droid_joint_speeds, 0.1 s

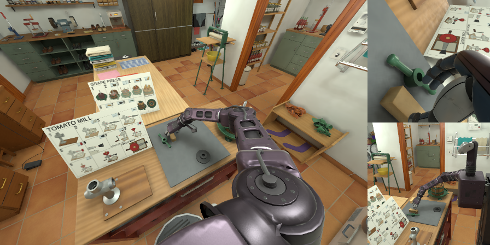R joints 59 52 -87 70 120 -36 -96, 545 -245 919, 33 -5 -94, 16 99 0, 41, tips 13 12 105, 20 66 105, 5 67 105, -8 33 55, -18 33 50. Torso joints 812. Base. Camera 119 -46 1532, 56 -37 -74, -55 -83 0

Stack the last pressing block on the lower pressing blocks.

[-0.01, -0.04, 0.01, -0.05, 0.01, -0.01, -0.02, 0.48, 0.000, 0.000, 0.000, 0.000, 0.000, 0.000, 0.000, 0.000, 0.000, 0.000, 0.000, 0.000, 0.000, 0.000, 0.000, 0.000, 0.000, 0.000, 0.00]
